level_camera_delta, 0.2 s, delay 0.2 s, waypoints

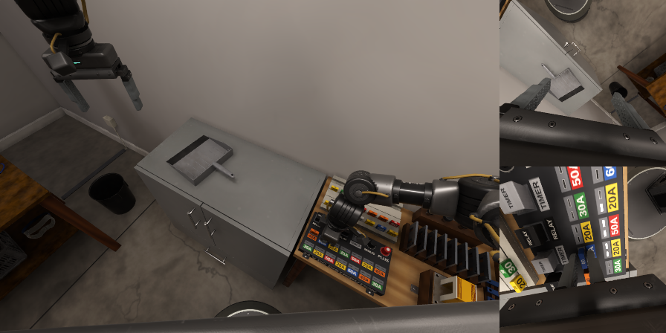R 269 762 278, 0 100 0, -51 0 -86, 18. L -314 299 411, 0 100 0, -100 0 -5, 110. Base. Camera 806, 0 79 62, 100 0 0

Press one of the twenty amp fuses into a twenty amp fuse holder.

R500486500500500500499 L500500499 B500500500
